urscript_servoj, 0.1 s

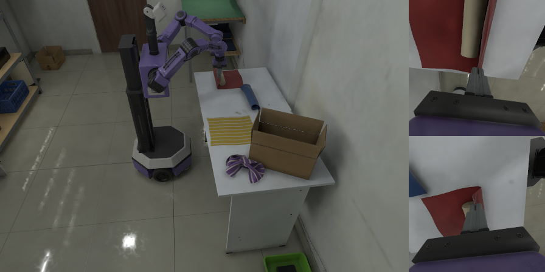R joints 138 -2 45 84 128 77 120, 489 21 101, 0 0 -100, -100 0 0, 2. L joints 134 43 49 104 92 92 -71, 490 206 99, 0 0 -100, -100 1 0, 2. Torso joints 559. Base. Camera 240 -1696 1102, 6 73 -68, 100 -9 -1
servoj([2.4066, -0.0380, 0.7861, 1.4684, 2.2388, 1.3481, 2.0861]) # right
rq_move(249) # right
servoj([2.3472, 0.7485, 0.8584, 1.8237, 1.6039, 1.6000, -1.2397]) # left
rq_move(249) # left
set_torso([0.559])
set_base([0.000, 0.000, 0.0000])

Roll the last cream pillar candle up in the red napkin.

servoj([2.3430, -0.0662, 0.7631, 1.3513, 2.2219, 1.3877, 2.0228]) # right
rq_move(252) # right
servoj([2.2960, 0.6938, 0.8673, 1.7164, 1.6170, 1.5933, -1.2859]) # left
rq_move(243) # left
